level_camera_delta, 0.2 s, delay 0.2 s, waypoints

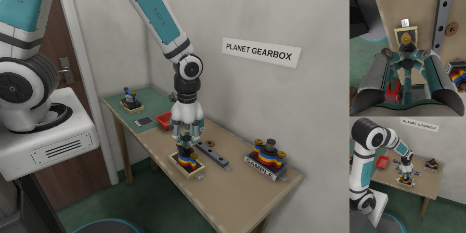R 31 393 520, 0 100 0, 91 0 -42, 22, tips 0 -20 146, 18 -6 145, 12 15 146, -11 16 146, -18 -6 146. Base. Camera 511, -1 50 86, 100 2 0

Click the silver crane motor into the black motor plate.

R500510500500501500486t500509495i488504494m491490493r507488493l513503493 B501499500
